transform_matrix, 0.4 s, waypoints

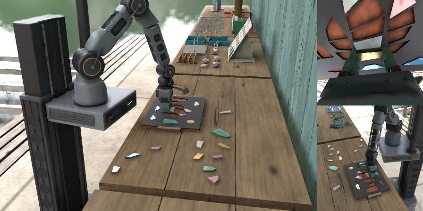R 298 276 849, 1 1 -100, 20 -98 0, 54. Base. Camera 884 -1187 1506, -36 85 -38, 92 39 -2
matrix: 0.980 0.199 0.013 0.298 0.199 -0.980 0.006 0.276 0.014 -0.003 -1.000 0.849; gripper: 0.054
base: 0.000 0.000 0.000

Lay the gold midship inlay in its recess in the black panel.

gripper: 0.069
